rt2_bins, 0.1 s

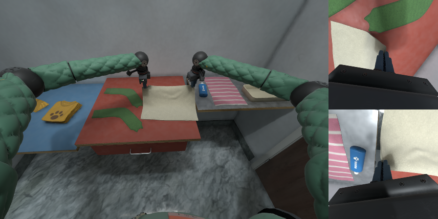R 895 -253 283, 16 0 -99, -38 92 -6, 3. L 894 91 290, 17 0 -99, 99 1 17, 3. Base. Head -3 45. Camera 149 -6 812, 70 -4 -72, -5 -100 0

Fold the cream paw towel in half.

0 136 128 120 128 128 128 243 136 128 120 128 128 128 254 128 128 128 128 128
